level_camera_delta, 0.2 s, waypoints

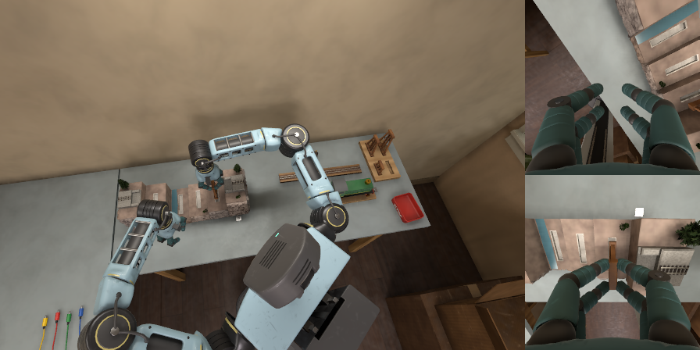R -190 939 440, 1 100 0, 98 -1 18, 6, tips 19 -10 131, 19 12 131, -19 11 131, -19 -11 130. L -306 939 248, 0 100 0, 34 0 94, 24, tips 19 20 131, 19 -20 131, -19 -20 131, -19 20 131. Base. Camera 1986, 0 89 45, 100 0 0

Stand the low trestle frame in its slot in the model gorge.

R500510500500500500494t500514494i500474486m500475485r500523488 L500500500500500500501t500500500i500500500m500499500r500500500 B500500500
